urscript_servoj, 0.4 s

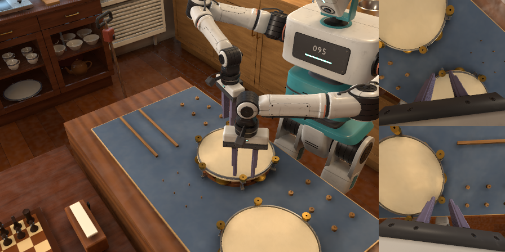R joints 114 49 -115 123 -81 76 -90, 372 -195 91, 0 0 -100, -34 -94 0, 44. L joints 96 6 -98 60 -81 87 -90, 552 25 96, 0 0 -100, 59 -81 0, 44. Torso joints 384. Base. Camera 1224 536 953, -52 -58 -62, -72 69 -5
servoj([1.9840, 0.8552, -2.0070, 2.1541, -1.4090, 1.3266, -1.5758]) # right
rq_move(168) # right
servoj([1.6792, 0.1050, -1.7119, 1.0517, -1.4127, 1.5144, -1.5747]) # left
rq_move(168) # left
set_torso([0.384])
set_base([0.000, 0.000, 0.0000])

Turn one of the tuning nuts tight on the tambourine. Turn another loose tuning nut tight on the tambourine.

servoj([1.9761, 0.8510, -1.9873, 2.1482, -1.4029, 1.3465, -1.8344]) # right
servoj([1.6946, 0.1035, -1.7472, 1.0515, -1.3803, 1.4929, -0.6754]) # left
set_base([0.000, 0.000, 0.0001])
